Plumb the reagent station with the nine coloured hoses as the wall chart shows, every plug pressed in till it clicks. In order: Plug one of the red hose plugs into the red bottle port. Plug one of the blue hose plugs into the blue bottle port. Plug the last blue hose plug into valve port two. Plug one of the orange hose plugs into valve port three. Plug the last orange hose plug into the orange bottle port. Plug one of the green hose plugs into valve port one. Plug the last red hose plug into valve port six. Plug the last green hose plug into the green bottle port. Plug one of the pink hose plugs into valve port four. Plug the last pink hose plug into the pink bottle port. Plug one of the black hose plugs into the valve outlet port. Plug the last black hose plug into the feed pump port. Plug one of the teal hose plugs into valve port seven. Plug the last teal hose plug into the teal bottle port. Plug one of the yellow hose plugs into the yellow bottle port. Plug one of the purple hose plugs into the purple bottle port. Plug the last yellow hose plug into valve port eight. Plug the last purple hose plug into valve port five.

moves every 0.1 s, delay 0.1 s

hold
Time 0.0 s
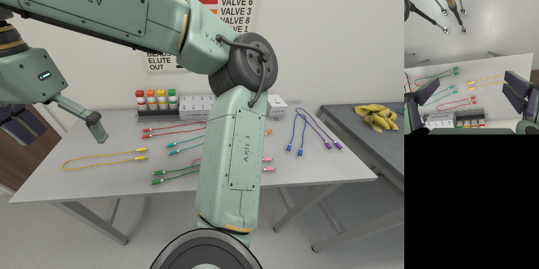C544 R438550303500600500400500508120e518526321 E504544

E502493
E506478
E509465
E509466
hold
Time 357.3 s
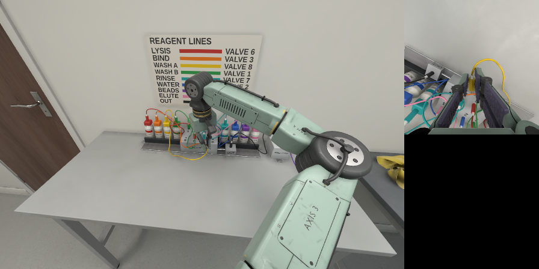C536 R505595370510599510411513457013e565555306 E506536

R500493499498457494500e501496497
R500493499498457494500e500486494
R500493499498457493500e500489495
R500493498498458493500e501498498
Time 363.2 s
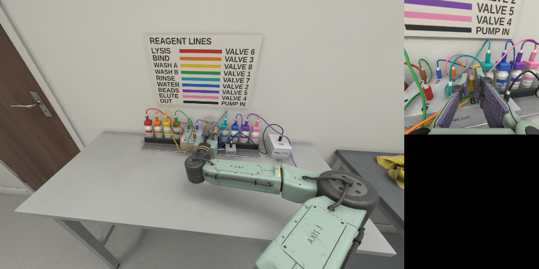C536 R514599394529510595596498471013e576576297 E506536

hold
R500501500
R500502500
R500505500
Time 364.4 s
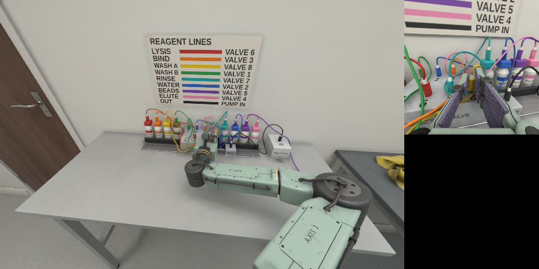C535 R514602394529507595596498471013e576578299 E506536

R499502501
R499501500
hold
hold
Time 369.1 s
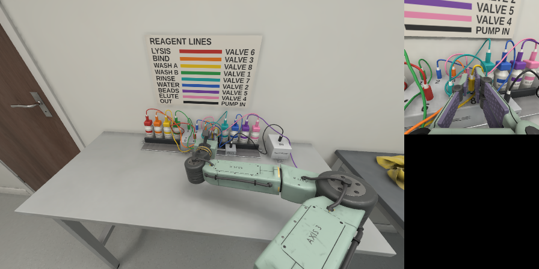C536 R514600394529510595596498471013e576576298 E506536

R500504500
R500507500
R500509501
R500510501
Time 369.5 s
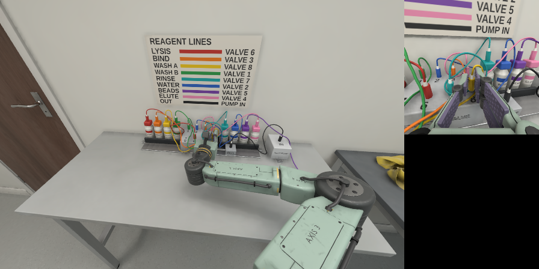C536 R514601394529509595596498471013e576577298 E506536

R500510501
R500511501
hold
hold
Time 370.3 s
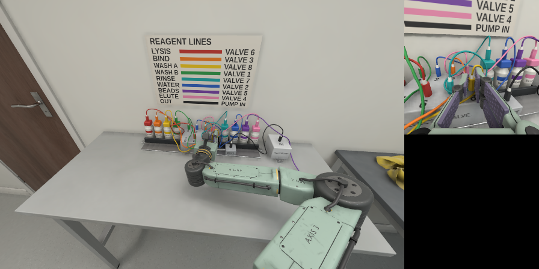C536 R514602394529509595596498471013e576578298 E506536

hold
R500499501
R500497501
R500491500
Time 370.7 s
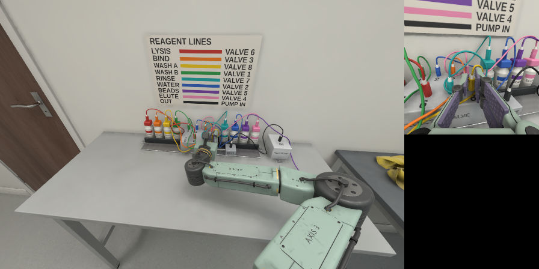C536 R514602394529510595596498471013e576578298 E506536

R499484500
R499475500
R500472500
R501473500
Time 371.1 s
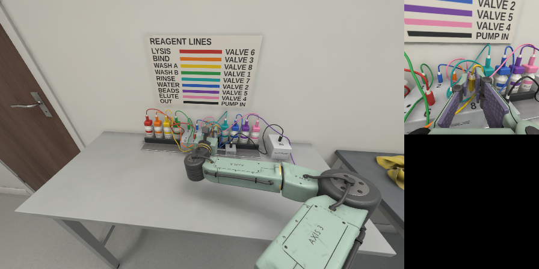C536 R514595394529510595596498471013e576575298 E506536

R501477500
R500485500
R500495500
R500506500
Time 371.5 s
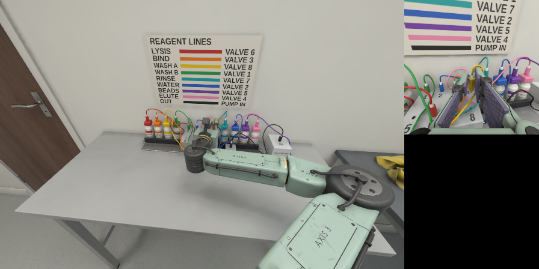C536 R514587394529510595596498471013e577570296 E506536

R500514500
R500521500
R500524500
R500520500
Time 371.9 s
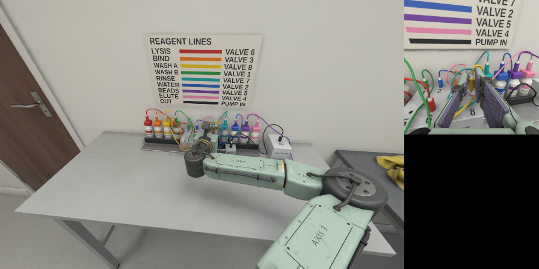C536 R514593394529509595596498471013e577572297 E506536

R500513500
hold
R500502500
hold
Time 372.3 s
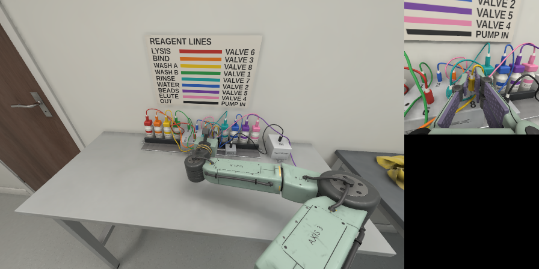C536 R514597394529509595596498471013e576576297 E506536

hold
R499499502
R497499504
R496502505499500501500
R496505504
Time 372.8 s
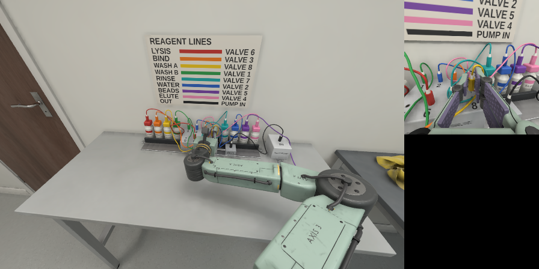C536 R513597395529510595596498471013e576576298 E506536

R498506502
R501506499
R504504494
R506502491
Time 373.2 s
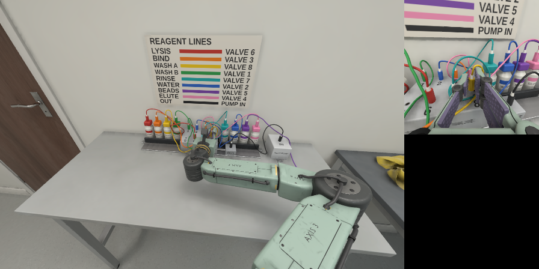C536 R513600395529510595596499471013e575577299 E506536

R507500491
R506500493
R501500499
R497501504
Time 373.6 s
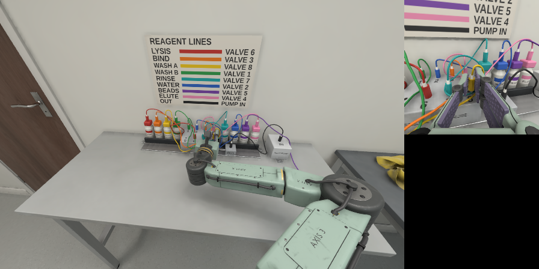C536 R515600392529510595596499471013e578577296 E506536

R496501506e496498506
R497500504e496495505
Re498497502
hold
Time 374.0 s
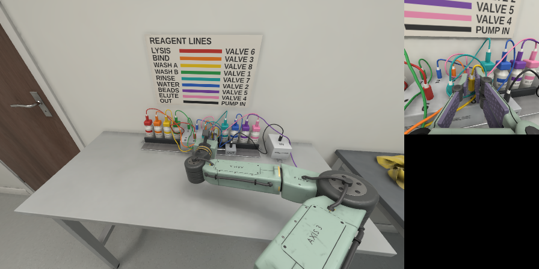C536 R514600394529510595596499471013e576576298 E506536

hold
hold
R500500501500500499500
hold
hold
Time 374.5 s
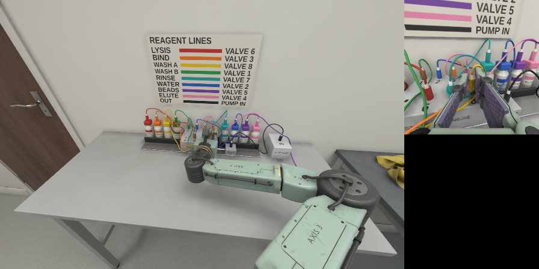C536 R514599394529510595596498471013e576575298 E506536

R500501500
R500504500
R500507500
R500509500
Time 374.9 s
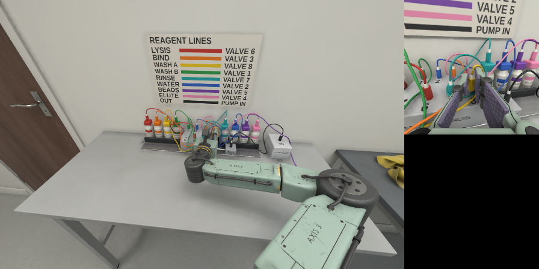C536 R514600394529510595596498471013e576575298 E506536

R499510500500500500500
R500510501
R500511501
hold
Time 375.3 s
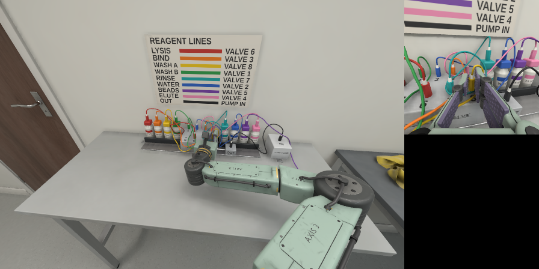C535 R514601394530508595595498470013e576577299 E506536

hold
R499505501
R499502501
R499501500
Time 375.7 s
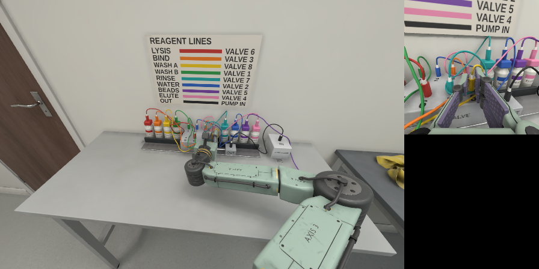C535 R514602394530508595595498470013e576577299 E506536

hold
R499501500
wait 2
R499499500
R499497500
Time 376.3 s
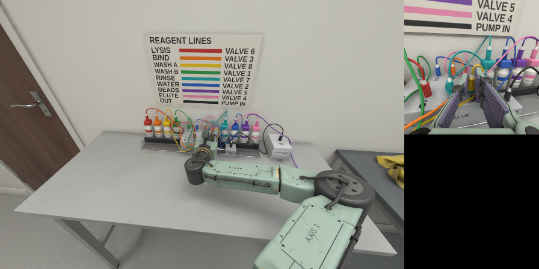C536 R514601394530510595595497470013e576576298 E506536

R499491500
R499483500
R499473499
R500472500
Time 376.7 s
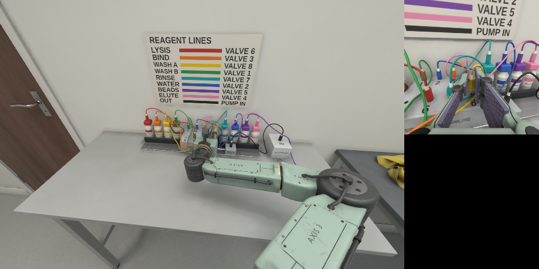C536 R514597394529510595596498471013e576574298 E506536

R501474500
R501477500
R501485500
R500495500
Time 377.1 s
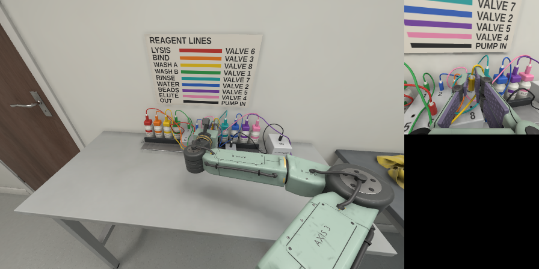C536 R514586394529510595596498471013e576569296 E506536

R500506500
R500514500
R500521500
R500524500
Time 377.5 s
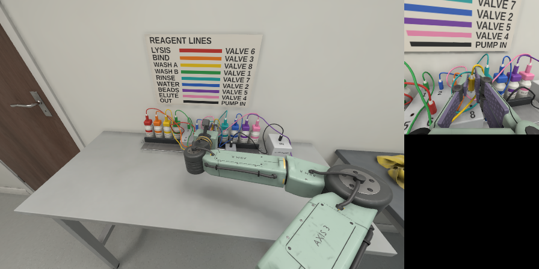C536 R514590394529510595596498471013e576570296 E506536

R500520500
R500512501
hold
R500502500
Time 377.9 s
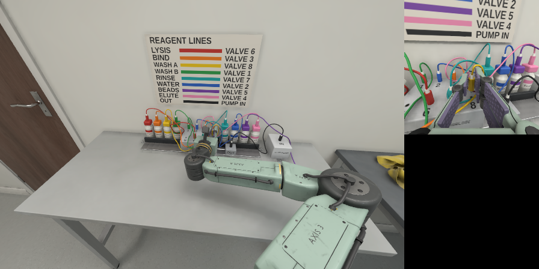C536 R514597394529510595596498471013e576574298 E506536

hold
hold
R500502499501500500500
R500504499502500500500
R500506499502500500500
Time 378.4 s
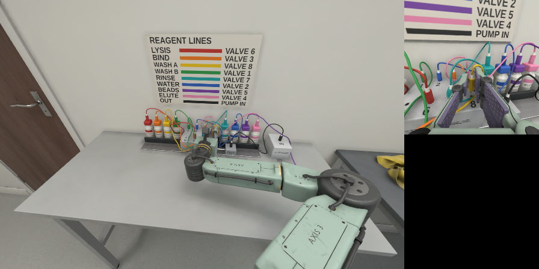C536 R514597394529509595596498471013e576574298 E506536

R500507500
R500508500
R500509500
R500508500
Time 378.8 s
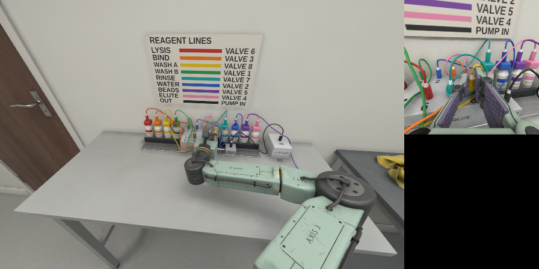C536 R514600394530508595596498470013e576577298 E506536

R500509500
R500510500
R500511500
hold
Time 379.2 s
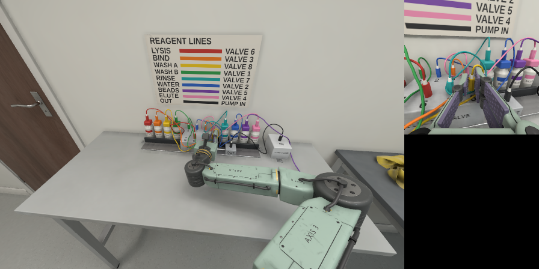C535 R514601394530506595596499471013e576578299 E506536

hold
R499505501
R499501501
hold
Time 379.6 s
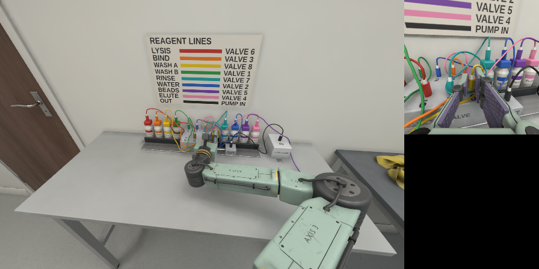C535 R514602394530507595595498470013e576578299 E506536

R500501500
hold
hold
R499499500
R499496500
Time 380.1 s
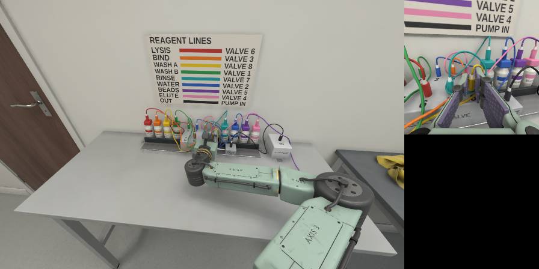C536 R514601394530508595596498471013e576578298 E506536

R499490500
R500483500
R500474499
R500473500
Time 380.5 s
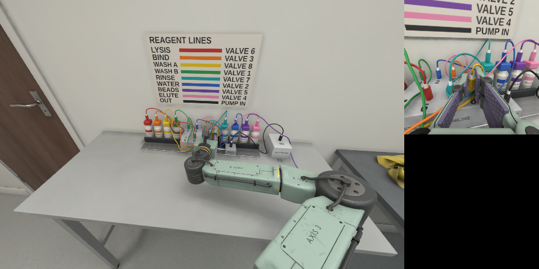C536 R514598394529508595596498471013e576576298 E506536

R500473500e500482497
R500477500
R500485500
R500496500
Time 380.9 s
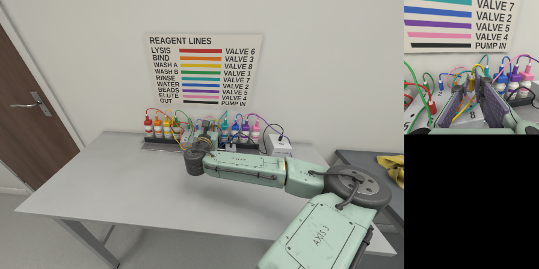C536 R514588394529508595596498471013e576570296 E506536

R500507500
R500514500
R500521500
R500524500
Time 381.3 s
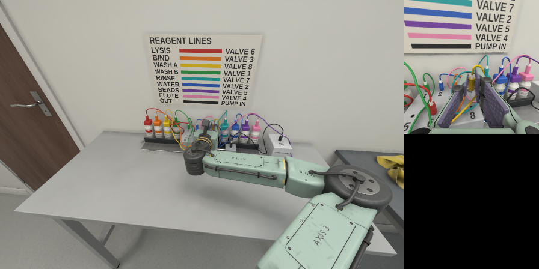C536 R514589394529508595596498471013e576570297 E506536

R500519500
R500512500
hold
hold
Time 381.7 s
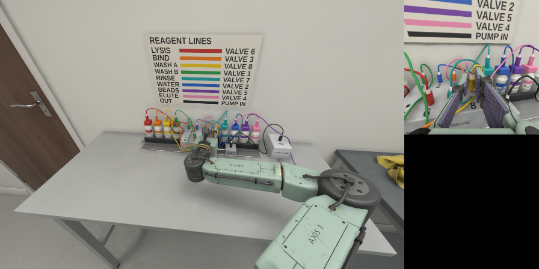C536 R514596394529508595596498471013e576575298 E506536

hold
R499499499
R498499496
R496500493499500501500
R495501491
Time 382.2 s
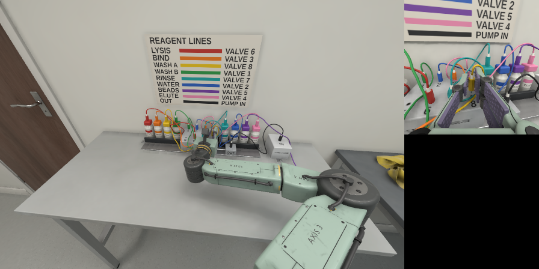C536 R514597393529508595596498471013e576575298 E506536

R496505493
R498508498499500500500
R502507503
R504503507
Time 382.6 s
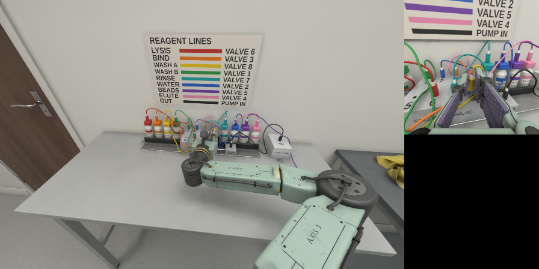C536 R512598390529510595596499471013e576576298 E506536

R506501510
R507500512
R507500510
R505500507
